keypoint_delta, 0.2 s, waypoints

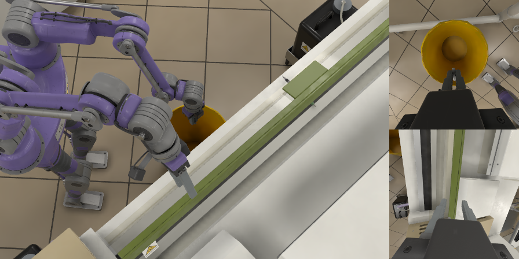R -31 1226 370, 27 92 -29, 61 -39 -68, 36. L -22 2014 877, 0 100 0, -74 0 -67, 7. Camera 2540, -1 92 38, 100 1 0

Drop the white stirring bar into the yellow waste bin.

R501500500498500500498500500 L500501500479499482522499521
